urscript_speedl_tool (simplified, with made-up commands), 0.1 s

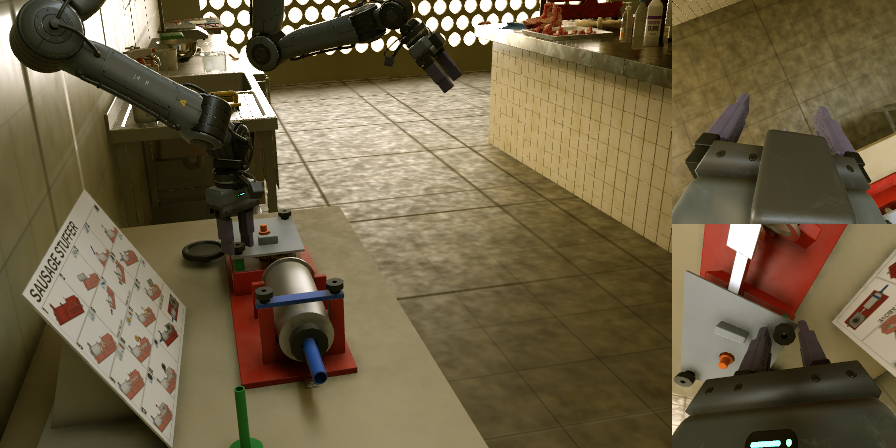R -213 523 1238, 0 100 0, -65 0 -76, 39. L 269 296 1679, 62 77 -15, -35 10 -93, 94. Base. Camera 643, -1 37 93, 100 4 0

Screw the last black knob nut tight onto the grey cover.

right: speedl(in_tool([-0.002, 0.001, 0.010, 0.00, 0.00, 0.00]), a=5)
right: rq_move(149)
left: speedl(in_tool([0.000, 0.000, 0.000, 0.00, 0.00, 0.00]), a=5)
left: rq_move(0)
set_base([0.000, 0.000, 0.00])
